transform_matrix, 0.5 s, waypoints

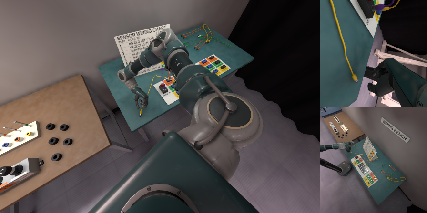R 405 -171 78, -43 60 -68, -74 -66 -12, 12, tips 14 28 124, 15 66 125, 7 43 74, -10 40 66, -21 39 60. Base. Head -44 64. Camera 100 -47 720, 31 -30 -90, -70 -72 0
matrix: 0.520 -0.739 -0.428 0.405 -0.448 -0.663 0.600 -0.171 -0.727 -0.120 -0.676 0.078; gripper: 0.012; thumb: 0.014 0.028 0.124; index: 0.015 0.066 0.125; middle: 0.007 0.043 0.074; ring: -0.010 0.040 0.066; little: -0.021 0.039 0.060
base: 0.000 0.000 0.000
head: -0.770 1.115

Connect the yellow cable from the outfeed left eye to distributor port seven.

matrix: 0.446 -0.763 -0.467 0.414 -0.515 -0.646 0.563 -0.157 -0.731 -0.010 -0.682 0.052; thumb: 0.015 0.028 0.124; middle: 0.006 0.043 0.074; little: -0.022 0.039 0.060
head: -0.769 1.114
